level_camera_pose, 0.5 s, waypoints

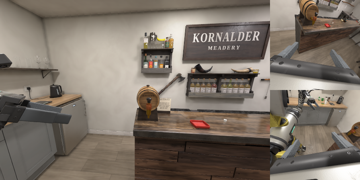R 231 32 72, -84 45 30, 17 -32 93, 110. L -203 109 226, 63 48 61, 74 -13 -66, 110. Base. Head 19 11. Camera 386, 0 19 98, 100 0 0
R558508268416545530517468593110 L449527306563548561574487434110 B500500500 E500500

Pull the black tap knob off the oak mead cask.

B521500511
